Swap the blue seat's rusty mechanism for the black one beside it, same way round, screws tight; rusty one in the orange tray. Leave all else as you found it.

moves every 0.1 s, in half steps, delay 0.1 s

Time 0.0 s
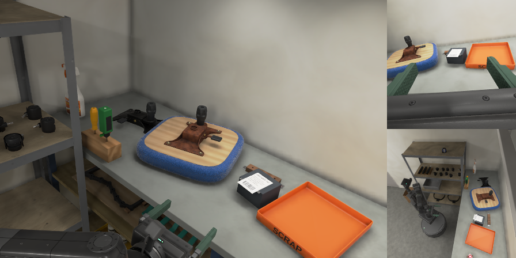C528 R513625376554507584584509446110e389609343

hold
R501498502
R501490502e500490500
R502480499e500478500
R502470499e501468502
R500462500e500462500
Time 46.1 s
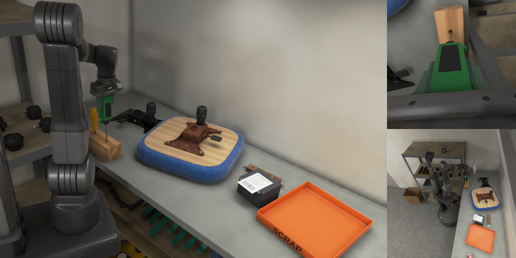C528 R425644536489599510435500424042e424543448

R502524499
R502534499
R502542499
R500542497
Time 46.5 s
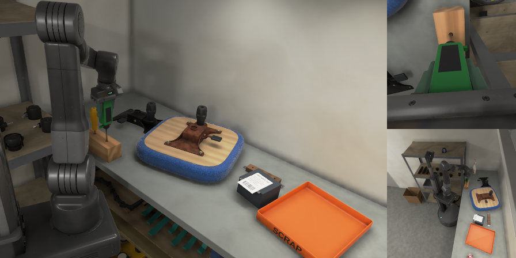C528 R425650536489599510435500424042e423543451

R500536497
R500526497
R502516499
R502508499500500500530
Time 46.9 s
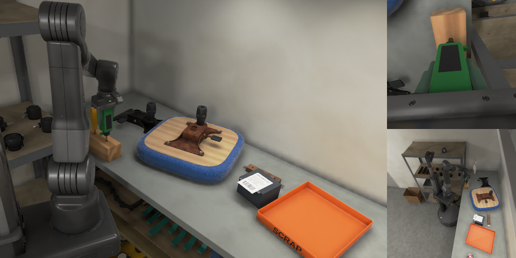C528 R425657536489599510435500424042e423544456

hold
R500500497
hold
hold
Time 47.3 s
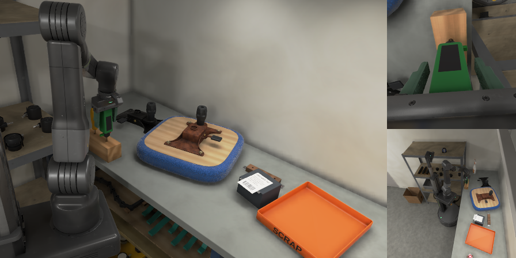C528 R425658536489599510435500424072e423544457

hold
R502498499
hold
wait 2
R505488496
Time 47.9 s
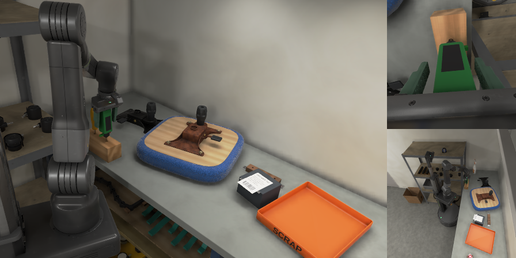C528 R425658536489599510435500424072e423544457

R506470495
R509446489
R512428487
R514420486
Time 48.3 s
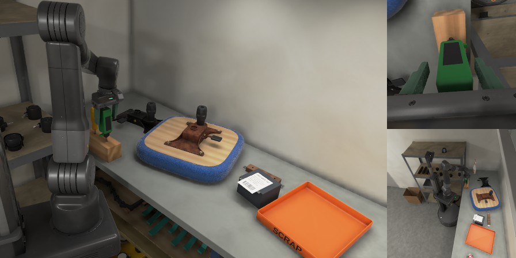C528 R426652535489599510435500424072e423543452

R517422489500500500460
R523442493500504500460
R534464497499510498460
R555488503497518497500
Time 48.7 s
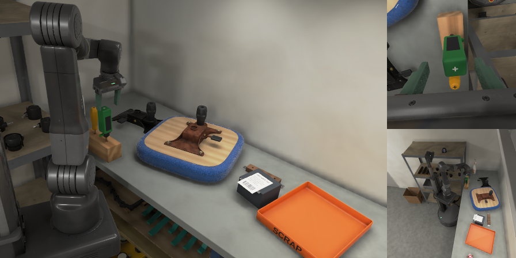C528 R430636533489599510434500425072e424542442

R575506508496526495463
R587524510495530497500
R590536510495532497500
R590548510495532497500
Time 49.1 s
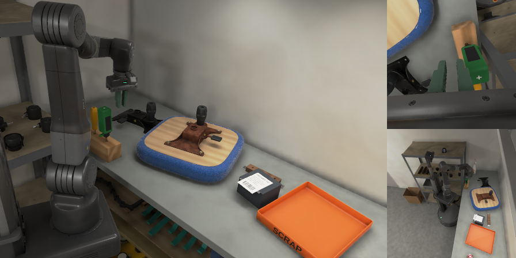C528 R444637534493599509422500438015e425543447

R590556510496532495500
R591560509496532495500
R589560509495532497500
R587560507495532497500
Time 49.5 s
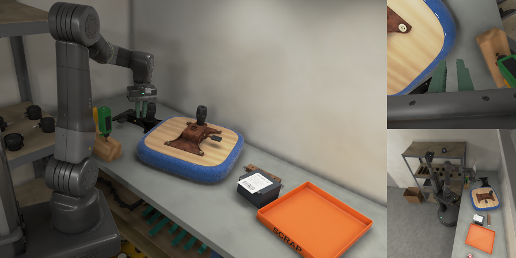C528 R464648537497600507409500459015e430545460

R587558507495532497500
R582558507495530497500
R573556506495526497500
R556550505496520498500
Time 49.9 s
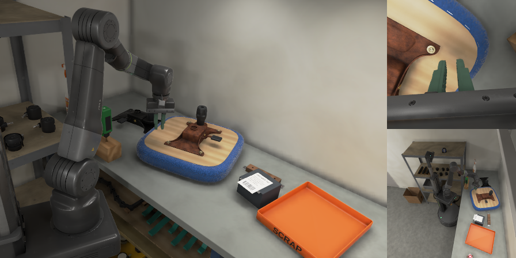C528 R483661539499600502402499482015e440550475

R538542502499514498500
R517530499
R503518497500502500500
hold
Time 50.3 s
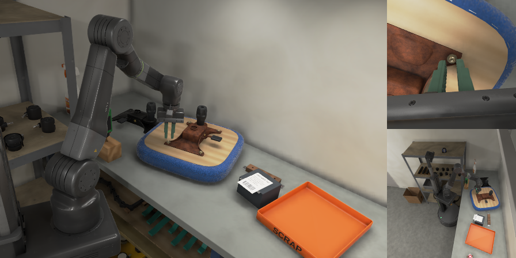C528 R492671540500600500400500492015e446554483

R499500498
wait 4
R497498497
hold
hold
hold
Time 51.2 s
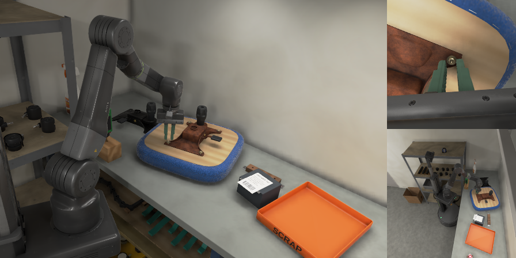C528 R491672540500600500400500493015e446555484

R500504497
R497510497
R497514497
R499516498
R500514497
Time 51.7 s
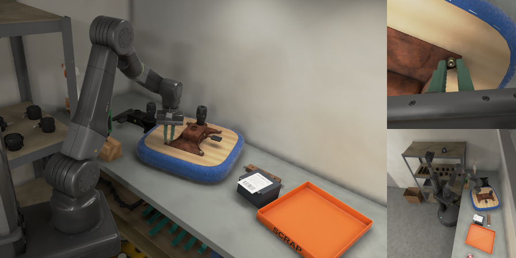C528 R491674540500600500400500493015e447555485

R500510497
hold
hold
R499502498500500500492
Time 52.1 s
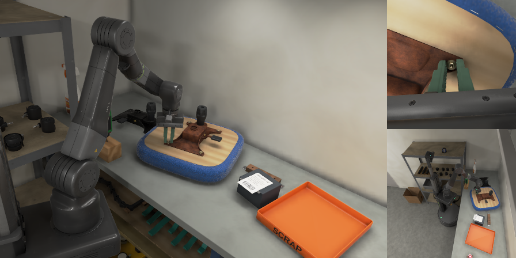C528 R491676540500600500400500493015e447556486

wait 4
R500502497500500500497
hold
hold
R499498498
R499492498
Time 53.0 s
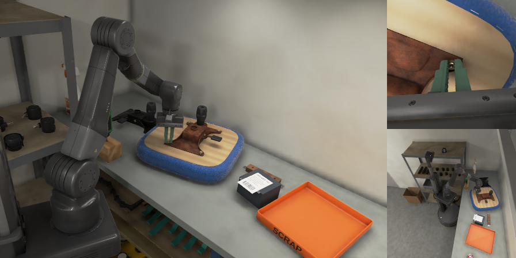C528 R491676540500600500400500492010e447556486

R500482497
R500474497
R505466493500502500500
R515462490500506500500
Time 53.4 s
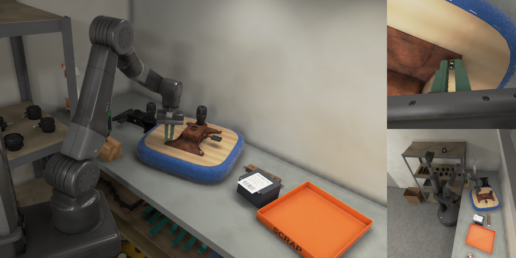C528 R492672540500600500400500493010e447555485

R536464480500514500500
R558472472500522500500
R580484464500528500500
R596494461500534500500
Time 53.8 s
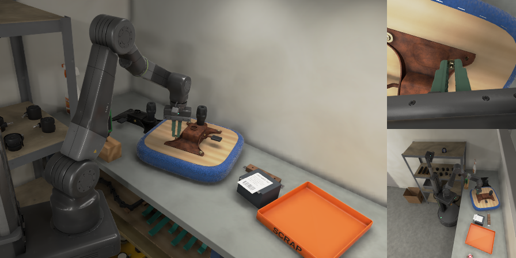C528 R501666535500600500400500505010e448553480

R603498460500536500500
R604500465499536498500
R605500469500538497500
R606502473502538499500
